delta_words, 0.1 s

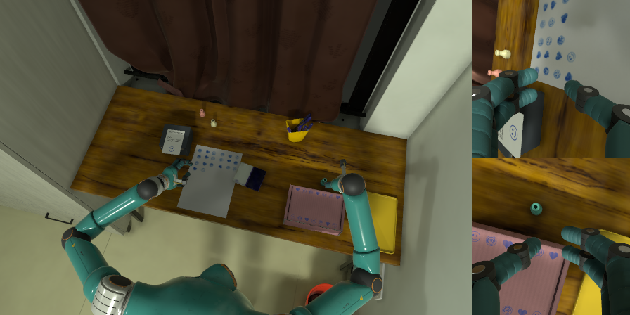R 327 1252 480, 7 92 38, 99 -10 8, 21, tips 0 -19 146, 12 19 146, -12 19 147. L -253 1320 575, 45 66 60, -6 70 -72, 27, tips 0 22 145, 12 -22 147, -12 -22 146. Base. Camera 2242, -4 90 43, 100 4 0

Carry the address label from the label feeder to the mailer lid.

R right 0 tipaway 0 close 1t500500500i500500500m500500500 L left 49 down 3 away 20 tipaway 6 tipleft 1 open 1t500501500i500500500m500501500 B500500500
